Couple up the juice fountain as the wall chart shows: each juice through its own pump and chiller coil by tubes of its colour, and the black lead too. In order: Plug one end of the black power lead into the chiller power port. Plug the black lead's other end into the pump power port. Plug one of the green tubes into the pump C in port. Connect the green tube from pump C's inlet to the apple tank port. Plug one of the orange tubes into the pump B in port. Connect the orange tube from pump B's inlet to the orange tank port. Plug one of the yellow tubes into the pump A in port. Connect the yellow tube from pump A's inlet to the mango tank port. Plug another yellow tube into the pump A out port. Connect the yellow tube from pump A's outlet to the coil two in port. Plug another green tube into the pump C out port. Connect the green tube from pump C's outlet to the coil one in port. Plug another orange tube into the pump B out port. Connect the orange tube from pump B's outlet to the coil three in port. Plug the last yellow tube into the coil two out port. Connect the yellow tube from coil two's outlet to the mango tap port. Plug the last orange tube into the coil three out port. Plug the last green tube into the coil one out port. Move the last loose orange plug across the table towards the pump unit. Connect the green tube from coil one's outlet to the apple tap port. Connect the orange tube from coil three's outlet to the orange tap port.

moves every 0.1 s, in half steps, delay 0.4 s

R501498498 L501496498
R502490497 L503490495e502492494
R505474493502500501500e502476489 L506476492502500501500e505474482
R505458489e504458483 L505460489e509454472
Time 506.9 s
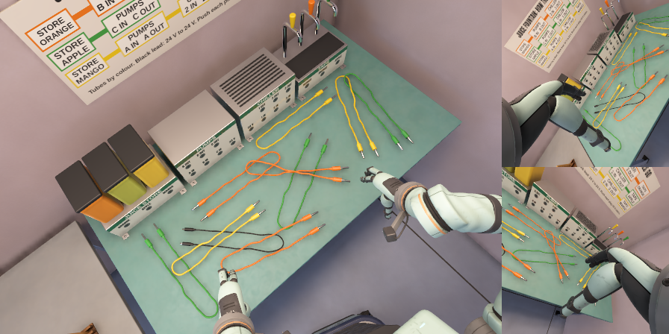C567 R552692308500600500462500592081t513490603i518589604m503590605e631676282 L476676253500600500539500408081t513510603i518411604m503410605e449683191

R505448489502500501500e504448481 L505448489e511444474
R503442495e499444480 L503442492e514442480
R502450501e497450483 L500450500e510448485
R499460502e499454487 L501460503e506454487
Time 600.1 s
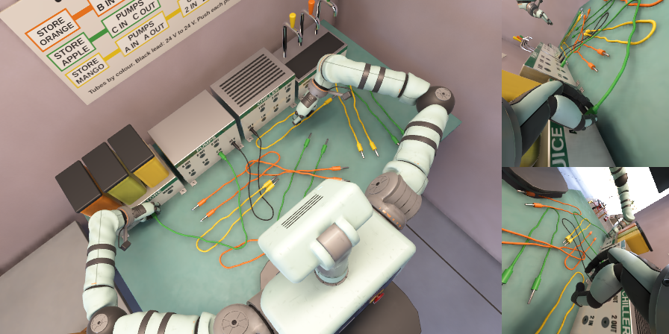C567 R517742391491599509423499437013t515522591i514557592m505537562e603703375 L389766321492599512422501437010t514472604i519450605m504450605e397704238

Lt500501500i500498500m500498500
L501498498t500502500i500498500m500498500
Lt500504500i500496500m500496500
L505498494502500501500
L512498489t499502500m500497500
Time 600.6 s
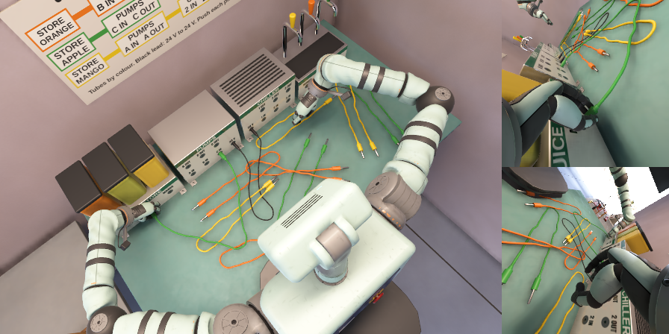C567 R517742391491599509423499437013t515522591i514557592m505537562e603703375 L389766321492599512422501437013t515474605i519448606m504448606e397704238

L513498485503500503500i499499500
L513498485t499500500
L512496489502500501500t499500500
hold
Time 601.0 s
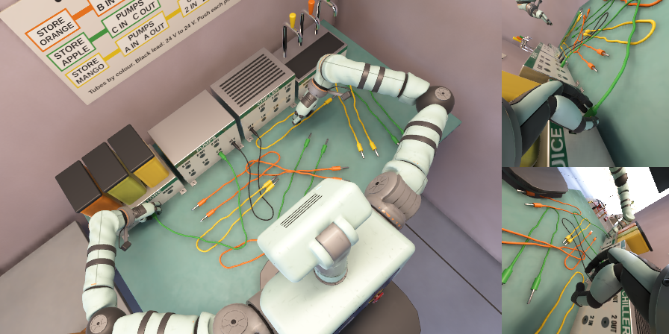C567 R517742391491599509423499437013t515522591i514557592m505537562e603703375 L389766321492599512422501437020t514477605i519445606m504445606e396704237

L501498498
hold
Lt500499500i500502500m500502500
Lt500495500i500506500m500506500
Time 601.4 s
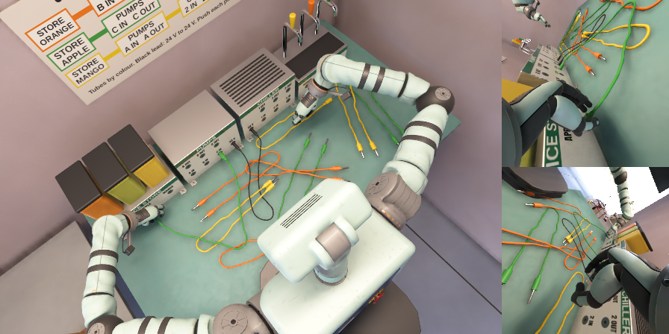C567 R517742391491599509423499437013t515522591i514557592m505537562e603703375 L392766318490599514422501437021t513478605i518444606m504444606e396703233

L500498500
Lt499495500i500506500m500506499
L501498498500498500500t499495500i500506500m500506499
Lt500495500i500506500m500506500
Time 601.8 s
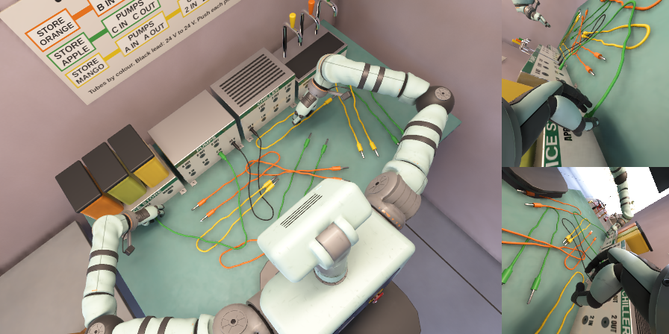C567 R517742391491599509423499437013t515522591i514557592m505537562e603703375 L392766318490599514422501437020t513477605i518445606m504445606e396703233

L500496497500500500500t500500499i500507500m500501500
Lt501487495i499508496m500505497
Lt503469486i498519490m500512494
L499498502t506458475i497526483m501517491
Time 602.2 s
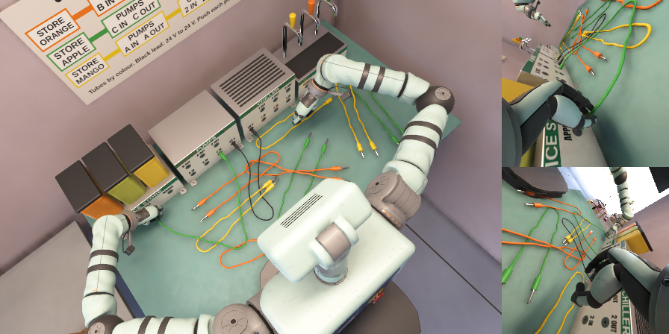C567 R517742391491599509423499437013t515522591i514557592m505537562e603703375 L392766318490599513423501436008t513472605i518453606m504451606e396703233

L495496506t506459473i497527483
L488496511
L484496516i497527483
L483496520
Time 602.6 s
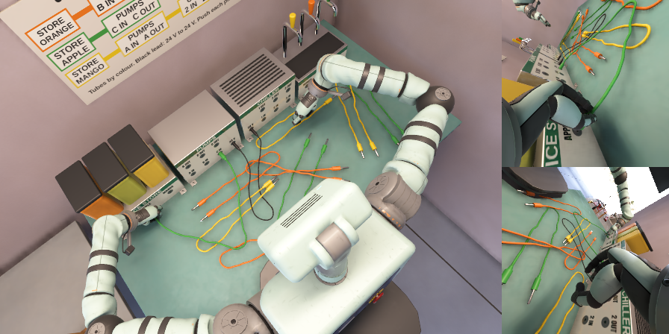C567 R517742391491599509423499437013t515522591i514557592m505537562e603703375 L392766318491599513423501436004t513470604i518456605m503452606e396703233

L482496522
L486494514
hold
hold
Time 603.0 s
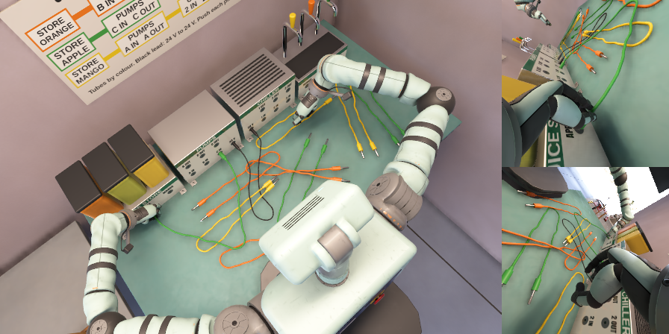C567 R517742391491599509423499437013t515522591i514557592m505537562e603703375 L390766320491599513422501437003t514469604i518456605m502451606e397704235

hold
L495494506t504462476i497527483e500492503
L497494503t501474487i498517491m502510494e500490500
Lt499495497i499500498m501500498
Lt498507500i500490500m500494499
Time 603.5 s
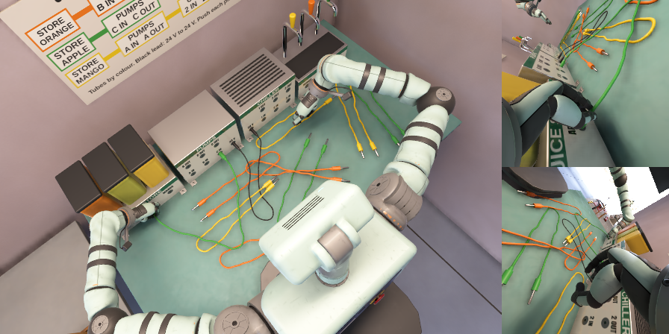C567 R517741391491599509423499437013t515522591i514557592m505537562e603703375 L389767321491599513422501437002t515468604i518456605m502451606e397705238

Lt498509501i500489500m500494500
L500494500t496509501i500490500m500495500
L504484495t496507500i500496500m500498500
L508472494500498500500t498502500
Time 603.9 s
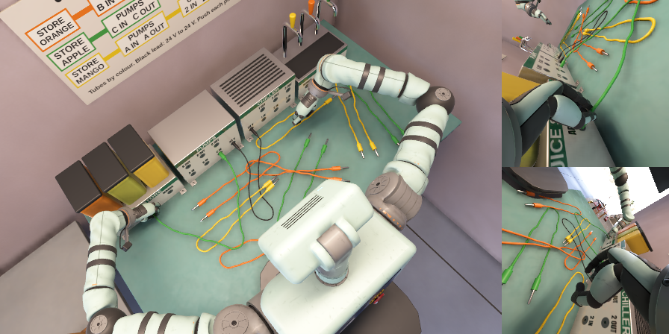C567 R517742391491599509423499437013t515522591i514557592m505537562e603703375 L389767321491599513422501437004t515469604i518454605m503450606e397704237

L517468496500490500500t500499500i500501500
L524470499500480500500
L529482503498472499500
L530496507500466497500
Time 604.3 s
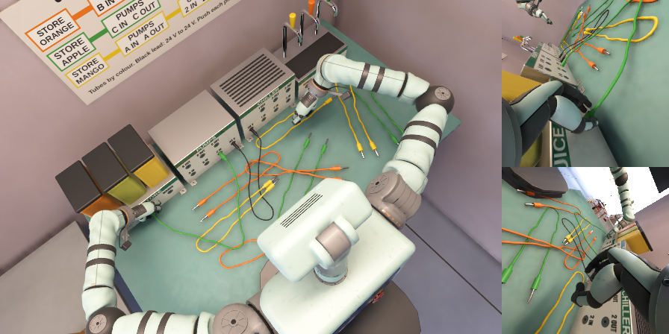C567 R517742392491599508423499437013t515522591i514557592m505537562e603703375 L389765322491599513423501436022t513478604i518443605m503444605e396703237

L532502511501464498500
L532502511500464497500
L532502511498464499500
L532502508500466500500e503466515
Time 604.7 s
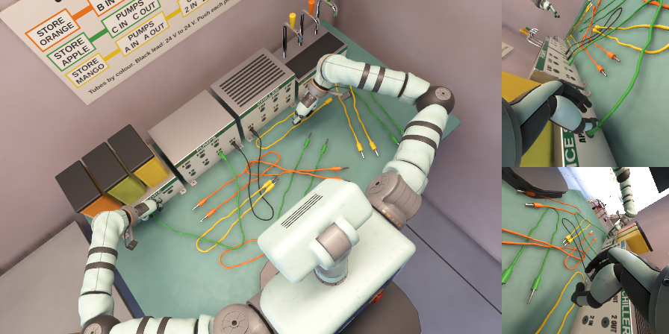C567 R517742391491599509423499437013t515522591i514557592m505537562e603703375 L393760321489599512430501428021t512478604i518444605m503444605e397698233

L534500510501466498500e503468518
L534502510500464497500e502482520
L532504511498464499500
L531502510498464499500
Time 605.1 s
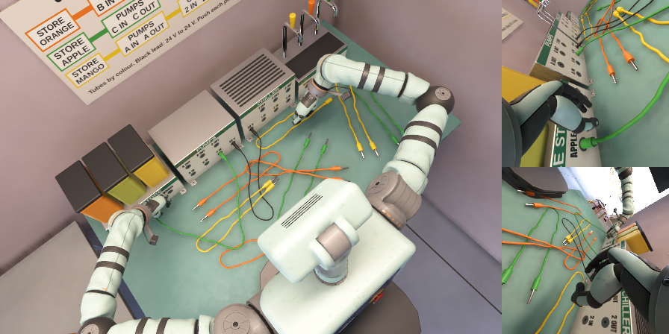C567 R517742391491599509423499437013t515522591i514557592m505537562e603703375 L401761324487599507456501410021t512477604i518444605m503444605e397693233

L531500510501464498500
L532502511501462498500
L531502510501462498500
L531502510501464498500
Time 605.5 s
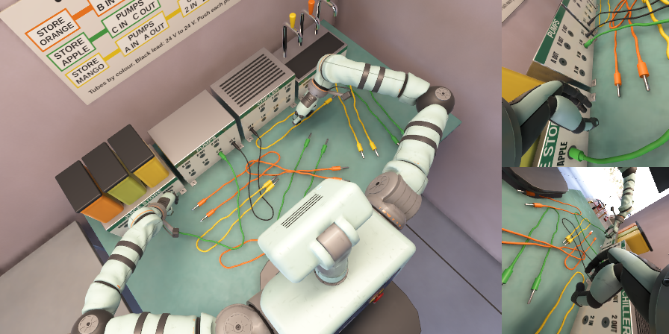C567 R517742391491599509423499437013t515522591i514557592m505537562e603703375 L408763327487599503482501402021t512477604i518444605m503444605e397689237

L532502511501464498500
L532502511501464498500
L531502510501464498500
L531504510500464500500
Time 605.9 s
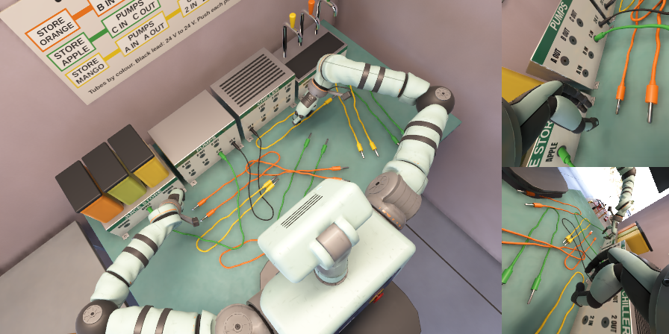C567 R517742391491599509423499437013t515522591i514557592m505537562e603703375 L415764329488599500510501401021t512477604i518444605m503444605e397692242

L532504511500464500500
L531502510501466498500
L523502506501474498500
L516504503500484500500
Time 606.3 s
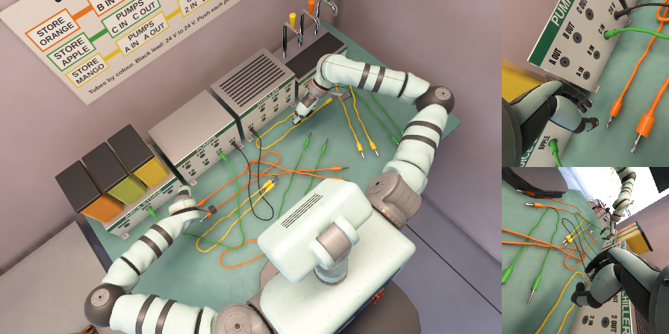C567 R517742391491599509423499437013t515522591i514557592m505537562e603703375 L421765332490599497537501407021t512477604i518444605m503444605e398696251

L507502501500492500500
L501500498
hold
hold
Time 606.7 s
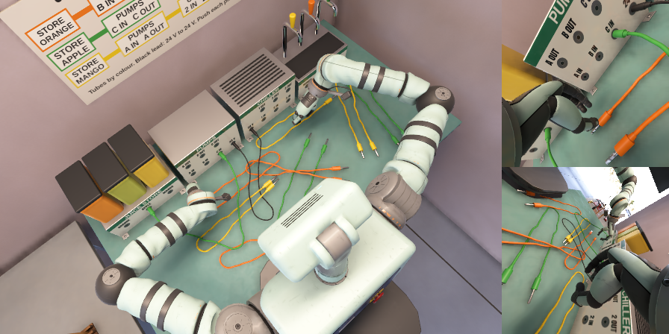C567 R517742392491599509423499437013t515522591i514557592m505537562e603703375 L428766334491600495559501419021t512477604i518444605m503444605e401698261

L500506497
L498518496
L498528496
L500534497
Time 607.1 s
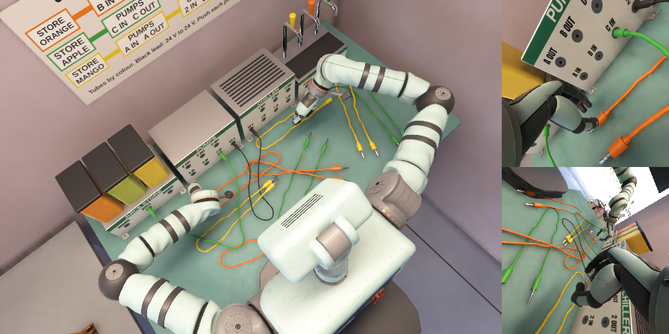C567 R517742391491599509423499437013t515522591i514557592m505537562e603703375 L429767335492600495562501421021t512477604i518444605m503444605e402698263

L501528496e503514505
L500516497
L501506498
hold
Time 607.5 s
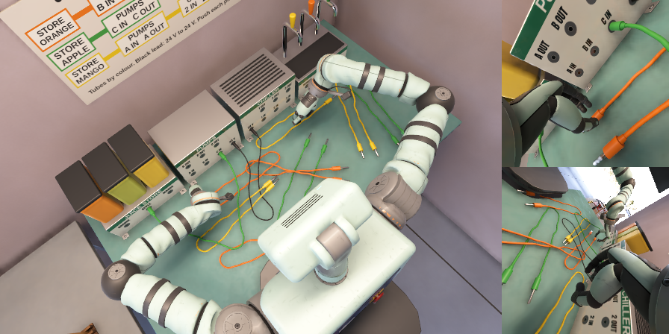C567 R517742391491599509423499437013t515522591i514557592m505537562e603703375 L428772334492600495562501421021t512477604i518444605m503444605e402701263

Lt501499500
Lt501493498i500503499m500502499
Lt502488497i500507499m501504499
Lt502483494i499510497m501506498
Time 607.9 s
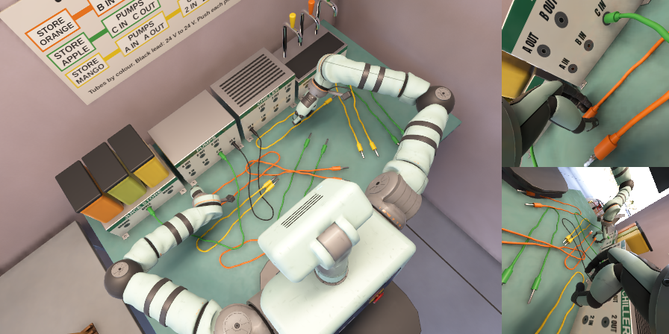C567 R517742391491599509423499437013t515522591i514557592m505537562e603703375 L428775334491600495562501421021t512477604i518444605m503444605e402703264

Li499509497
Lt501488496i499510497m500505499
hold
Lt501488496i500510497m500505498
Lt501486495i500510496m500506498
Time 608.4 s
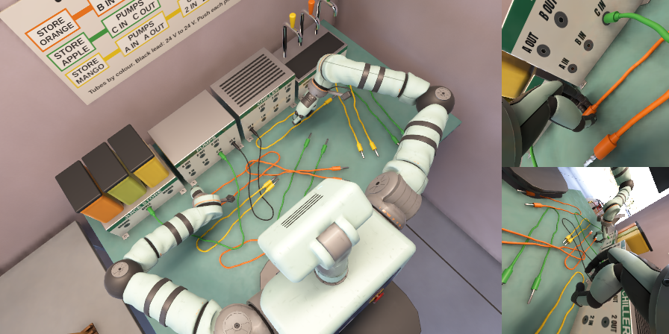C567 R517742391491599508423499437013t515522591i514557592m505537562e603703375 L428776334492600495562501421011t513470603i517447604m504447604e402703264

hold
L500496497
L501484498
L503470500500502500500
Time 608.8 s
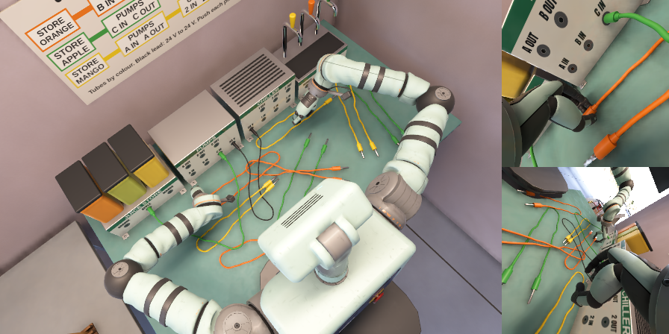C567 R517742391491599509423499437013t515522591i514557592m505537562e603703375 L428776334492600495562501421010t513470603i517448605m504448605e402703264

L505464504500512500500
L509462508500524500500
L512474510499532502500
L514490512499536502500
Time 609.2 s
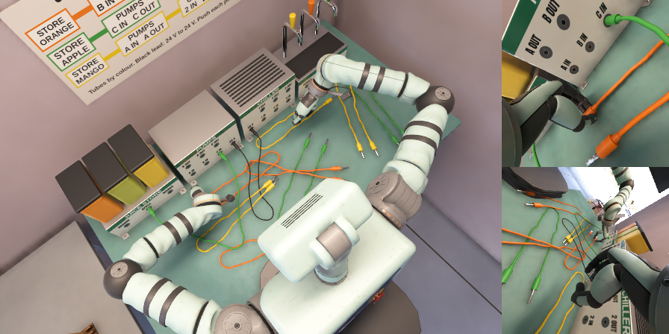C567 R517742391491599509423499437013t515522591i514557592m505537562e603703375 L429774334492600495561501421010t513471603i517448604m504448605e402703264

L514494512500536500500
L515494510500536500500
L515496510502536501500
L514496512502536501500
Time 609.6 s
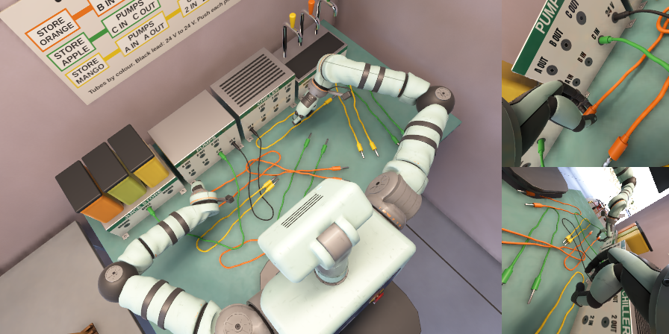C567 R517742391491599509423499437013t515522591i514557592m505537562e603703375 L431768336490599496545501410010t513471603i517448604m504448605e402699262

L514496512500536500500e500490500
L514496512500536500500
L514494512502536501500
L515496510502536501500
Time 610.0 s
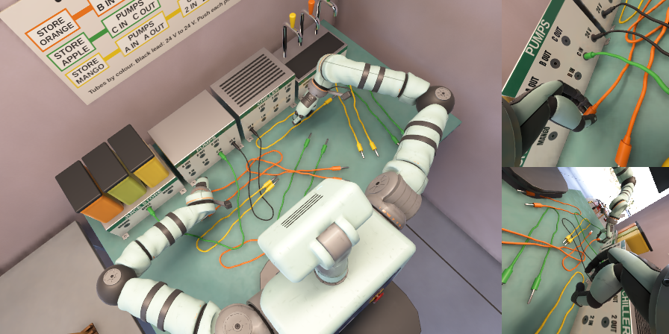C567 R517742391491599509423499437013t515522591i514557592m505537562e603703375 L434767339488599499518501402010t513471603i517448604m504448605e401699261

L515496510500536500500
L514494512500536500500
L514494512502538501500
L514496512502538501500
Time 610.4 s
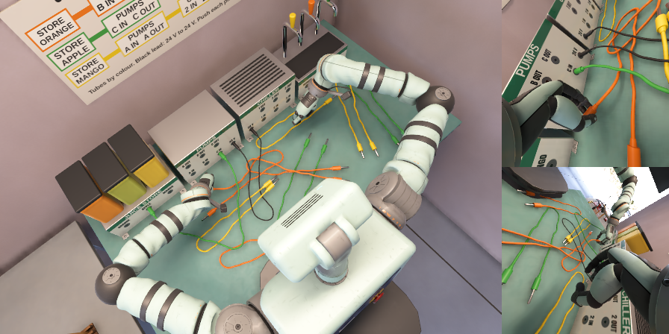C567 R517742391491599509423499437013t515522591i514557592m505537562e603703375 L437767343487599503490501401010t513471603i517448604m504448605e401697261

L514496512502536501500
L515496510502536501500
L517494511500536500500
L514494512500536503500
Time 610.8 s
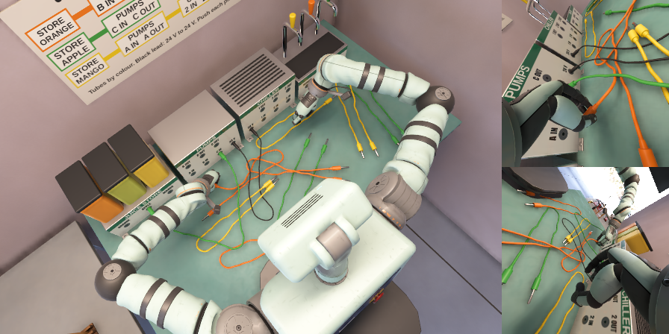C567 R517742391491599509423499437013t515522591i514557592m505537562e603703375 L440767346488599507461501408010t513471603i517448604m504448605e402694263

L508496515500536503500
L503498521500534500500
L495500522501522498500
L489500519503510500500
